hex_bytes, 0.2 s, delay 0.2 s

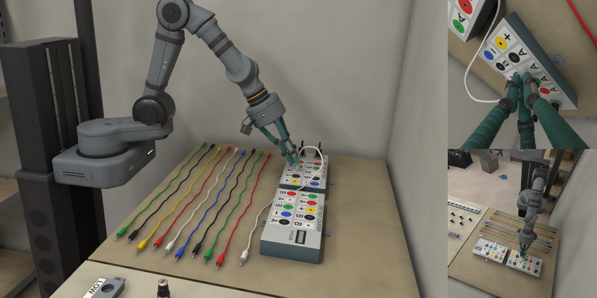R 207 443 1063, 53 85 -9, -82 53 19, 8. Base. Camera 1340, 0 36 93, 100 -1 0

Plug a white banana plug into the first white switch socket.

8007F87F2800800800FFF800800800
